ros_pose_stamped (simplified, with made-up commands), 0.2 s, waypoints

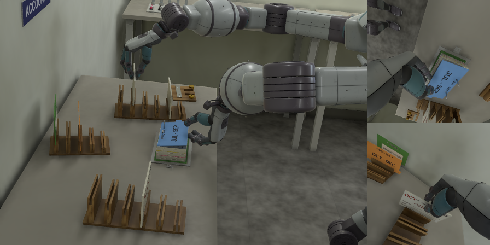R 921 -319 157, 8 2 -100, 99 11 8, 0, tips 21 48 153, 35 66 154, 7 67 154. L 695 -51 81, 71 -58 -40, 44 -8 90, 22, tips 21 -36 153, 30 -78 154, 6 -79 154. Base. Camera 710 1671 907, 1 -91 -42, -100 -5 8
right_pose: {position: {x: 0.9210, y: -0.3194, z: 0.1572}, orientation: {x: 0.665, y: 0.745, z: 0.035, w: 0.025}}
right_gripper: {position: 0.0000}
right_thumb: {thumb_x: 0.0212, thumb_y: 0.0479, thumb_z: 0.1527}
right_index: {index_x: 0.0345, index_y: 0.0660, index_z: 0.1545}
right_middle: {middle_x: 0.0067, middle_y: 0.0668, middle_z: 0.1539}
left_pose: {position: {x: 0.6952, y: -0.0508, z: 0.0806}, orientation: {x: 0.711, y: 0.438, z: 0.178, w: 0.520}}
left_gripper: {position: 0.0218}
left_thumb: {thumb_x: 0.0210, thumb_y: -0.0362, thumb_z: 0.1529}
left_index: {index_x: 0.0298, index_y: -0.0778, index_z: 0.1539}
left_middle: {middle_x: 0.0058, middle_y: -0.0791, middle_z: 0.1540}
base: {forward: 0.0000, left: 0.0000, turn_left: 0.000}

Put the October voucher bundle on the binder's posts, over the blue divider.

right_pose: {position: {x: 0.9192, y: -0.2983, z: 0.1906}, orientation: {x: 0.665, y: 0.745, z: 0.035, w: 0.025}}
right_thumb: {thumb_x: 0.0264, thumb_y: 0.0845, thumb_z: 0.1359}
right_index: {index_x: 0.0288, index_y: 0.0470, index_z: 0.1466}
right_middle: {middle_x: 0.0073, middle_y: 0.0507, middle_z: 0.1452}
left_pose: {position: {x: 0.6847, y: -0.0512, z: 0.0686}, orientation: {x: 0.712, y: 0.438, z: 0.178, w: 0.520}}
left_gripper: {position: 0.0230}
left_thumb: {thumb_x: 0.0211, thumb_y: -0.0362, thumb_z: 0.1528}
left_index: {index_x: 0.0293, index_y: -0.0799, index_z: 0.1547}
left_middle: {middle_x: 0.0058, middle_y: -0.0797, middle_z: 0.1540}
base: {forward: 0.0000, left: 0.0001, turn_left: 0.000}
